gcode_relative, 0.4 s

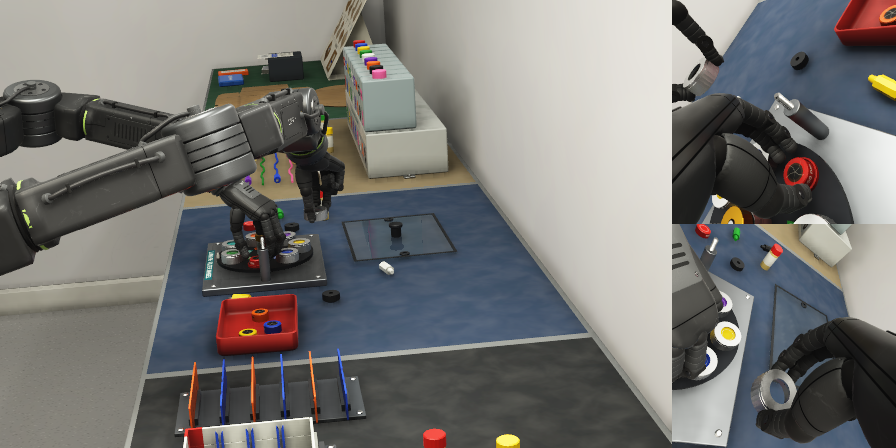R 652 -67 114, 0 0 -100, 79 62 0, 29, tips 12 18 105, 20 60 105, 5 59 105, -8 36 47, -18 35 43. L 582 10 43, 0 0 -100, -54 84 0, 28, tips 13 -19 105, 20 -60 106, 5 -59 105, -8 -34 56, -18 -33 50. Base. Camera -232 -1489 604, 52 80 -29, 83 -56 -7

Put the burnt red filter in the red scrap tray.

T1 G91 G1 X0.0 Y0.0 Z0.0 A0.0 B0.0 C0.0 S13.2
T2 G91 G1 X0.0 Y-0.4 Z-4.4 A0.0 B0.1 C-0.1 S28.3
